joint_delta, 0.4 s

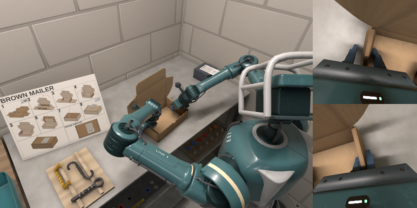R joints 105 30 -115 106 -115 61 -97, 536 -99 19, 53 4 -85, 5 -100 -2, 11. L joints 116 29 -124 103 -90 60 -102, 510 130 28, 31 1 -95, 11 -99 2, 44. Torso joints 313. Base. Camera -59 533 825, 57 -48 -67, -65 -76 0

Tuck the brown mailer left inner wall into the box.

R483491485500456497534499 L505501488513454489531456 T499 B500500500
